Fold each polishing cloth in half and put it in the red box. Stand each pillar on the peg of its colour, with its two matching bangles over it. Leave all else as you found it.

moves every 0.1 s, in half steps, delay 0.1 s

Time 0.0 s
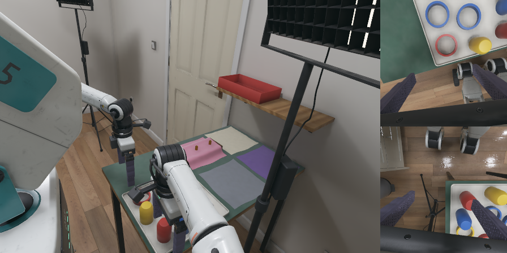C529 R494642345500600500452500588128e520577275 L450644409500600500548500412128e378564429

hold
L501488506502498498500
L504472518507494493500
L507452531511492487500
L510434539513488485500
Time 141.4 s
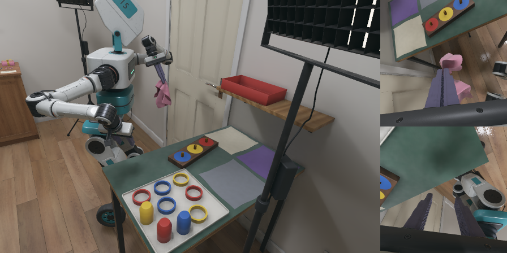C529 R437643460506582557401500511050e361594444 L467607583544585470416527453002e461585665

L502502498 B502500491
B503500481
B504500472
R498500498 L500500498 B505500463
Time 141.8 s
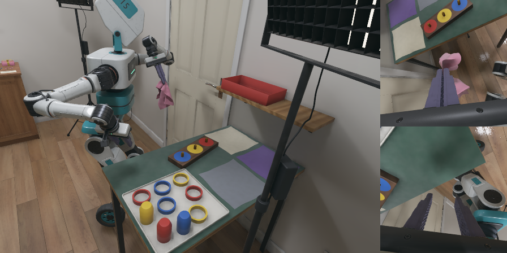C529 R433644458509582557401500515050e358594445 L468607579542585468414526456002e464585663

R498500500 B506500454
R498500500 B507500446
B508500440
L500500498 B510499434
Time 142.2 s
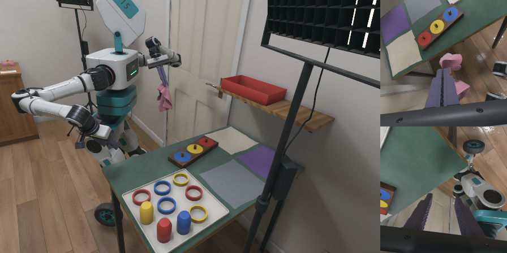C529 R419644452517582555404500530050e344594450 L472607566537585462409526469002e479585651

B511499429
B511499425
R498500500 B511499422
B511499421
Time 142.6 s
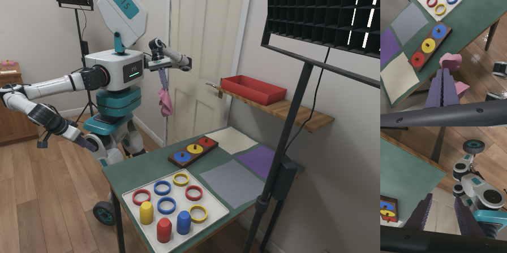C529 R396644446529582550413500550050e323594460 L473607546528585455404526490002e498585628

B511499420
B511499421
B511499423
B510500427
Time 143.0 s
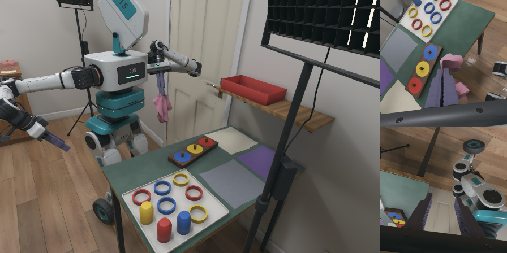C529 R367644447541582540430500572050e299594483 L468607522515585449405526516002e516585590

B510500431
B509499436
B508499442
B507500450
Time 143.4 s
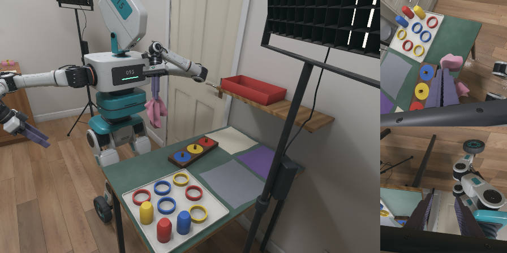C529 R347644452548582531446500584050e287594501 L461607506505585447410526535002e521585563

R502500500 B506500458
L502500502 B505500467
B504500476
B502500485
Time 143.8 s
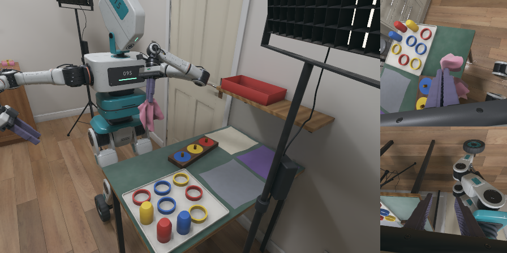C529 R338644456551582526454500589050e283594510 L456607499499585447414526543002e522585551

R502500500 L502500502
hold
hold
hold
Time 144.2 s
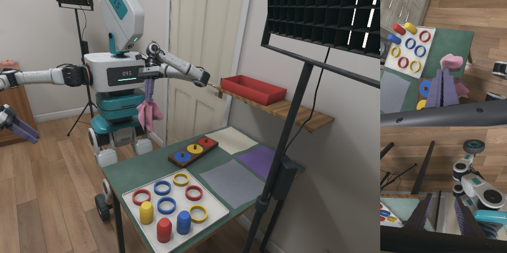C529 R336644457551582525456500590050e282594512 L456607498498585447415526545002e522585547

hold
hold
hold
hold
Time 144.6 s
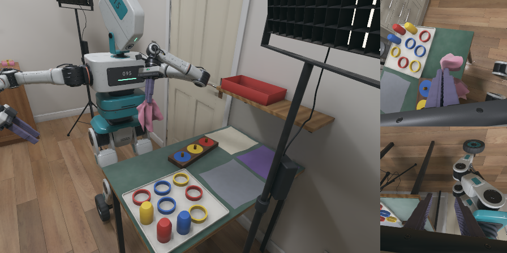C529 R336644457551582526456500590050e282594512 L456607498498585447415526545002e522585547

hold
hold
hold
hold
